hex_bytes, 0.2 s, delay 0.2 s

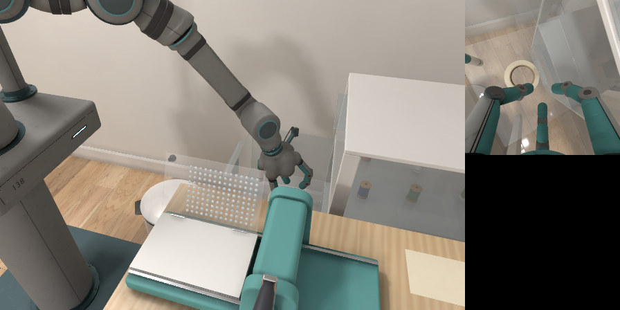R 175 715 734, 38 91 13, 37 -3 -93, 41, tips 0 -31 179, 26 16 179, -26 15 178. Camera 856, -1 63 78, 100 1 0

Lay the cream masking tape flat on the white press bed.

7F5800810800800800C69800800800800800800800800800
